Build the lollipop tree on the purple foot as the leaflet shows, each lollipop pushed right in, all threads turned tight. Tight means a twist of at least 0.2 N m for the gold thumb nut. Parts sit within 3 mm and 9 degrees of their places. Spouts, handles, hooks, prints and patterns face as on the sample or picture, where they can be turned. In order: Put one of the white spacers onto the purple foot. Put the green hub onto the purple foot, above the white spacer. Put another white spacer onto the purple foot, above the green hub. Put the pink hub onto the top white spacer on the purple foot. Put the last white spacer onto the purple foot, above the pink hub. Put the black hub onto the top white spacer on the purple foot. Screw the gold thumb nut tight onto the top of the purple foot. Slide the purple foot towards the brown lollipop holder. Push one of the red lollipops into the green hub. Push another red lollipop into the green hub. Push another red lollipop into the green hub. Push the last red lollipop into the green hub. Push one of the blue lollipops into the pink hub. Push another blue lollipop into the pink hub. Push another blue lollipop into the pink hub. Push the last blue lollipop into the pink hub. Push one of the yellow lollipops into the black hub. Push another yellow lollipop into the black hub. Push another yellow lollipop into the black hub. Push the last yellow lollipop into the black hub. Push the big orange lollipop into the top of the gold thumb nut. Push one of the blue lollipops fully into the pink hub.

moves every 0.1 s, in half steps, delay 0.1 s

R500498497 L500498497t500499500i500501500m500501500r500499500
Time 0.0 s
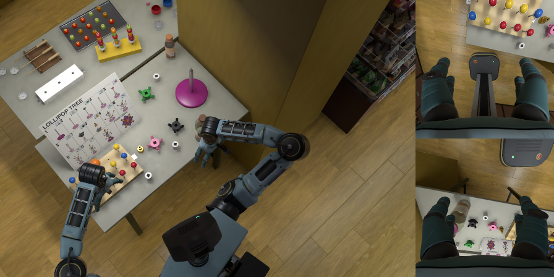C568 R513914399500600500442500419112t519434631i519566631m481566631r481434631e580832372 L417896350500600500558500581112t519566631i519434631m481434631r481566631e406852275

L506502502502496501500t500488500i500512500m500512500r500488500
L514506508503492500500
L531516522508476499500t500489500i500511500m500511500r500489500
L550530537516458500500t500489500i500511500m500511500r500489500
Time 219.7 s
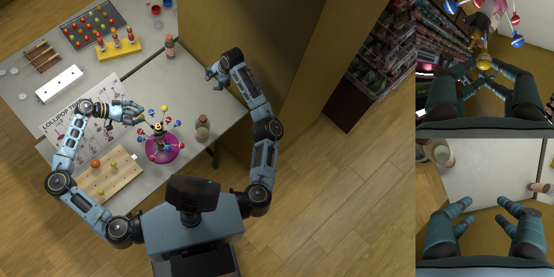C568 R518906475475596511443476579040t518472631i519528631m481527631r481472631e566876403 L444900432591540514468545583018t519516629i519481630m481495626r481505626e383874348

hold
hold
L508506499t500478489i500536480m500523484r500477484
L504500498t500492497i500513495m500508495r500492495
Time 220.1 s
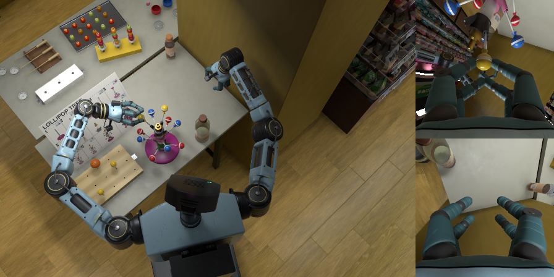C568 R518906474475596511443476579040t518472631i519528631m481527631r481472631e566876403 L444900431591540513468545583018t518516629i519481630m481495626r481505626e383874348

L503498500t500501500i500499500m500499500r500501500
Lt500503500i500497500m500497500r500503500
L504498498t500505500i500496500m500496500r500504500
L502496497t500511501i500491500m500486503r500515503
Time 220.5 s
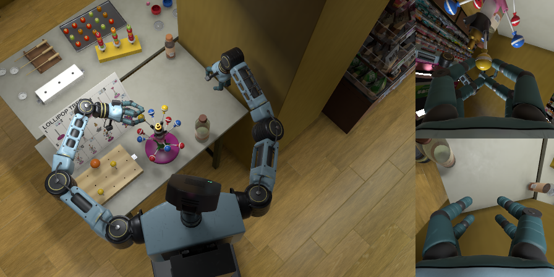C568 R519907475475596511444476579040t518472631i519528631m481527631r481472631e567876403 L444900432591540513468545583024t518518629i519478630m481492626r481507626e383874348

L491488498t500511502m500484504r500517504
L478480498t500505502i500497501m500486504r500514504
L461468498502500501500t500500501i500501501r500508503
L447462494503502502500m500495501r500505501
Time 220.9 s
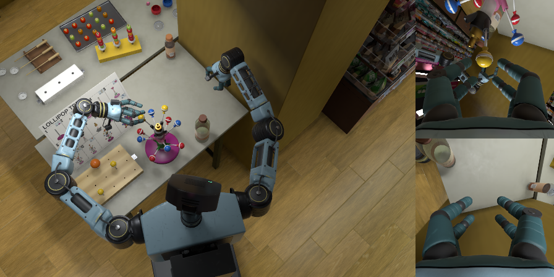C568 R519906475475596511444476579040t518472631i519528631m481527631r481472631e567876403 L442898432591540513468545583041t518528631i519471631m481477630r481523630e383873348

L434480477508508509500
L426510455513516515500r500502500
L421550428523530528500
L419582409532542537500
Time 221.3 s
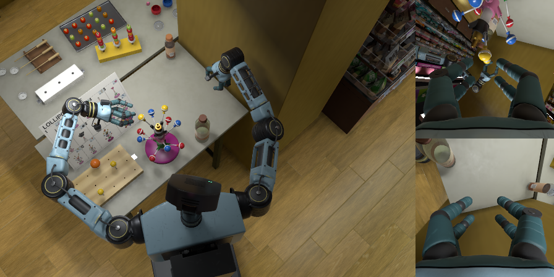C568 R519907475474596511444476579040t518472631i519528631m481527631r481472631e567876403 L432896428589544511470540587038t518527631i519473631m481474631r481526631e381872346

L423604397538556545500
L427618392541566548500
L434628393540574546500e482510461
L440632395537574544500e484508462
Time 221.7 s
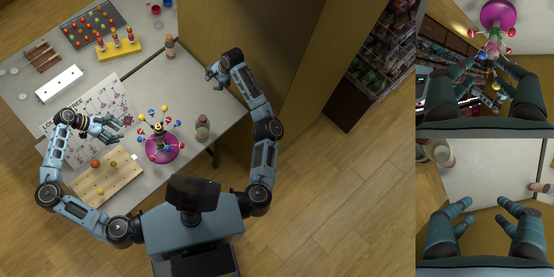C568 R519906475475596511444476579040t518472631i519528631m481527631r481472631e567876403 L418915411576565496494513599037t518527631i519473631m481474631r481526631e376873336

L451628406529568538500
L464618419521556529500
L480594441512538520500
L492568461507524511500
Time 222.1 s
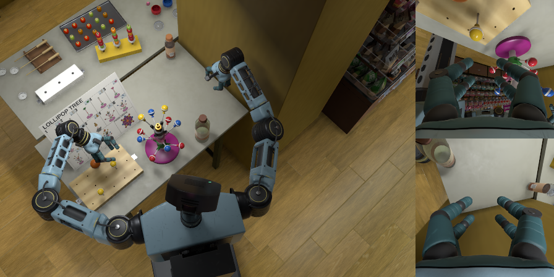C568 R519906475475596511444476579040t518472631i519528631m481527631r481472631e566876403 L412932399562577485522501597037t518527631i519473631m481474631r481526631e374875332

L499540479
L500520490502506504500
L501506496
hold
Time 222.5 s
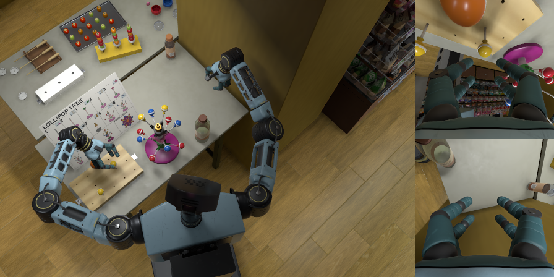C568 R519906475475596511444476579040t518472631i519528631m481527631r481472631e566876403 L411939395558579482530500595037t518527631i519473631m481474631r481526631e374877331

hold
hold
L507514498
L512530497
L516544495
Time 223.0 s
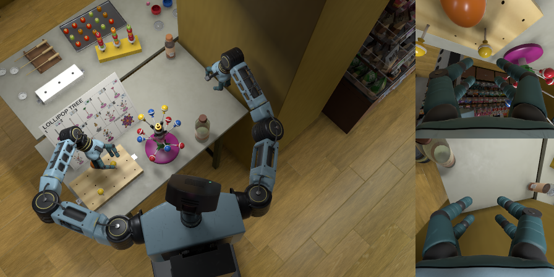C568 R519906475475596511444476579040t518472631i519528631m481527631r481472631e567876403 L411939395557580482530500595037t518527631i519473631m481474631r481526631e374877330

L518546494t500494500i500506500m500505501r500494500
L514534495t500488500i500512500m500511501r500488500
Lt500491500i500509500m500508500r500491500
L502508497t500491497i500514496m500513496r500487496
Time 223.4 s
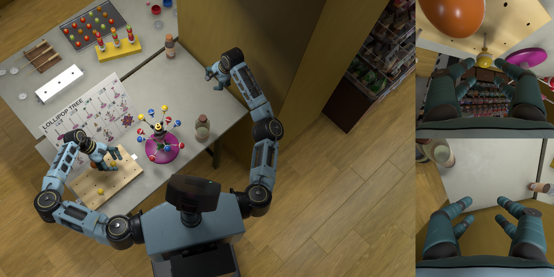C568 R519907475475596511444476579040t518472631i519528631m481527631r481472631e567876403 L413946395557580482530500595027t518521631i519478631m481478631r481522631e375879331

Lt501481491i500531484m500528485r500472486
Lt501471483i500544470m500539473r500462473
L501500498t500471483i500544469r500469476
L501490498t500470483i500545467m500529478r500471478
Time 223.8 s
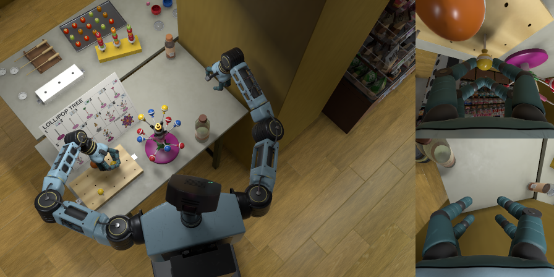C568 R519906475475596511444476579040t518472631i519528631m481527631r481472631e566876403 L414947395557580482530500595019t519517630i519481631m481495626r481505626e375879332

L501472498i500546467
L501438498503502500500t500471484
L504404498507506498500m500529478
L514370498518518499500
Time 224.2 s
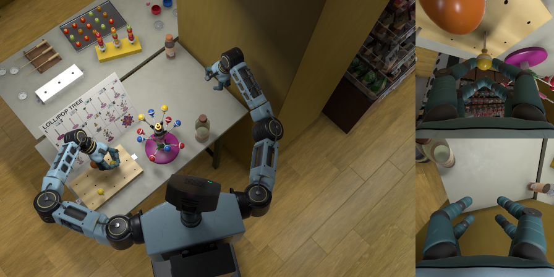C568 R518907475475596511443476579040t518472631i519528631m481527631r481472631e566876403 L414942395557580482530499595019t519516629i519481631m481495626r481504626e374877330

L527348498530532501500
Re496498502 L548336497543546500500e494452488
L566336496552558502500
L589344496556566503500
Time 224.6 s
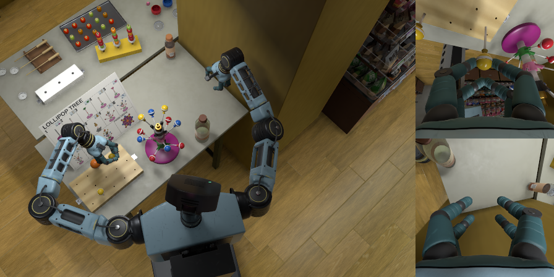C568 R519906475475596511443476579040t518472631i519528631m481527631r481472631e567876403 L417923395555582486542487590019t518516629i519481631m481495626r481505626e373872327

L608356498558570504500
L627376503553568506500
L638398506549562505500
L633436512538550504500e533470571
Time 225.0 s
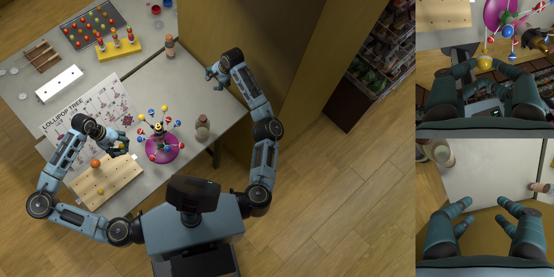C568 R519906475475596511444476579040t518472631i519528631m481527631r481472631e567876403 L431900395549587493570466562019t518516629i519481631m481495626r481505626e374866330

L615472516528536504500e534478567
L582504518517522501500
L548520517
L521520512
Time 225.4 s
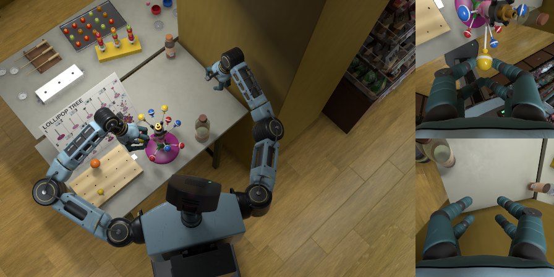C568 R519907475475596511444476579040t518472631i519528631m481527631r481472631e567876403 L450893398545589497583459537019t518516629i519481631m481495626r481505626e379861341

hold
hold
hold
L501500498
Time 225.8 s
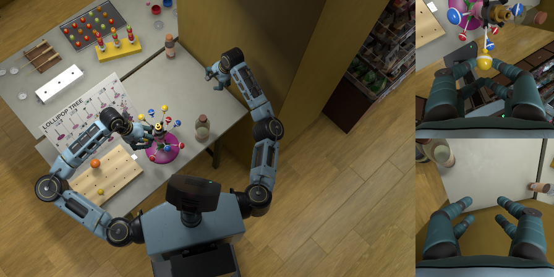C568 R519907475475596511444476579040t518472631i519528631m481527631r481472631e567876403 L452895399546589498584458535019t518516629i519481631m481495626r481505626e380862343

hold
L501500498t500471485i500546466
L507502495499498504500
L511506493498498506500
L511508496498498506500
L509512502
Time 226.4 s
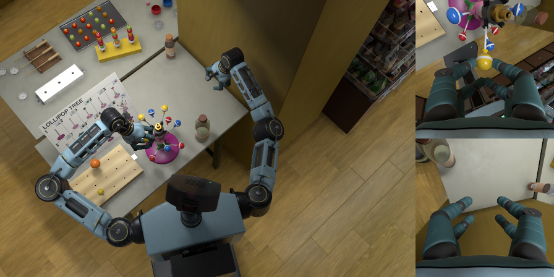C568 R519907475475596511444476579040t518472631i519528631m481527631r481472631e567876403 L453896399545590498584459536019t518516630i519481631m481495626r481505626e380862343

L508516506
L508520509
L509524512502498501500
L510526513502496504500
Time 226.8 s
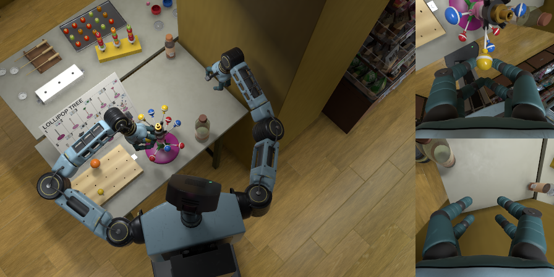C568 R519907475475596511444476579040t518472631i519528631m481527631r481472631e567876403 L455898400543590497584461537019t518516630i519481631m481495626r481505626e381862345

L512532517
L512534520
hold
hold
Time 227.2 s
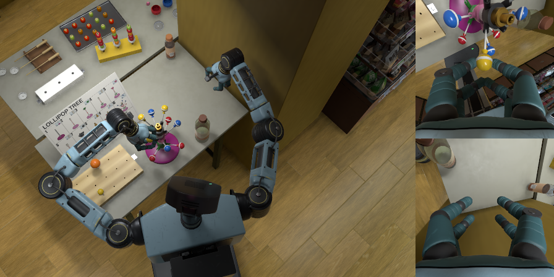C568 R519906474475596512443476579040t518472631i519528631m481527631r481472631e566876403 L456901401542591499584462538019t518516630i519481631m481495626r481505626e382863346

hold
L503512505500500500500t501470483i500546467
hold
hold
L503506502t501477488i500537478m500523484r500477484
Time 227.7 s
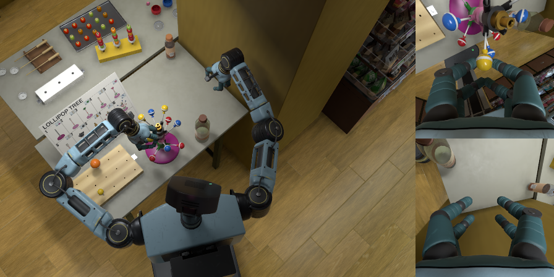C568 R519906474475596512443476579040t518472631i519528631m481527631r481472631e566876403 L456902402541591500584462538019t518516629i519481631m481495626r481505626e382863347

L501500498t500492497i500514495m500508496r500492496
L501498498t500501500i500499500m500499500r500501500
Lt500503500i500497500m500497500r500503500
Lt500505500i500496500m500496500r500504500
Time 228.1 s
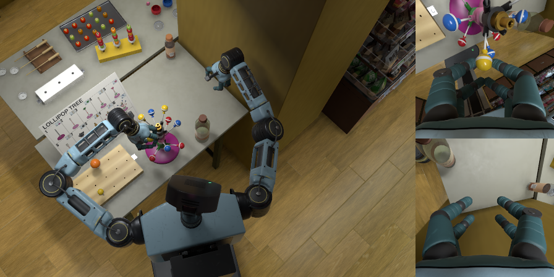C568 R519907475475596511444476579040t518472631i519528631m481527631r481472631e566876403 L456902402541591500584462538023t518518629i519479631m481493626r481506626e382863347

L502498494t500511501i500492500m500486503r500515503
L496486492i500492500m500484504r500517504
L491474488t500504501i500497500m500486504
L481456485i500501500m500491502r500508502
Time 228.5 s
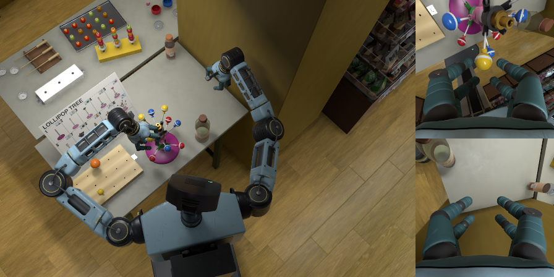C568 R519906475475596511444476579040t518472631i519528631m481527631r481472631e567876403 L456901402541591499584462538040t518528630i519471631m481481629r481520629e382863347

L470446479497498500500m500495501r500505501
L450462466493494499500r500503501
L429490452488490499500
L402528436480484497500
